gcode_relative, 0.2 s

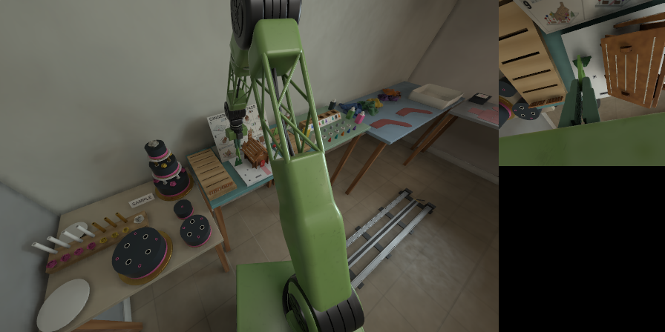R 783 208 1007, 0 0 -100, 47 -88 0, 5. Base. Camera 21 189 1632, 70 -5 -71, -7 -100 0

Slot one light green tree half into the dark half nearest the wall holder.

G91 G1 X0.1 Y-0.2 Z-1.6 A0.0 B0.0 C0.0 S0.0
